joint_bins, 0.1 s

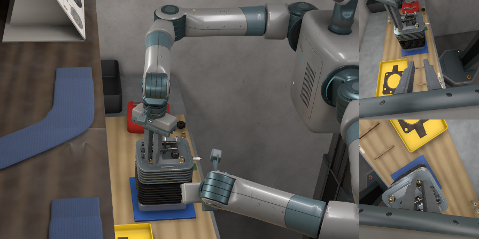R joints 88 10 -94 91 -92 85 32, 588 52 236, 1 0 -100, 76 -65 0, 16. L joints 79 77 -82 109 -52 67 -68, 502 324 326, 0 -71 -71, -100 0 0, 24. Torso joints 887. Base. Camera 796 1455 1394, -16 -80 -58, -99 15 6

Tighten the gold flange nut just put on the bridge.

129 128 129 128 128 129 171 0 129 128 129 128 128 129 129 48 125 128 128 128
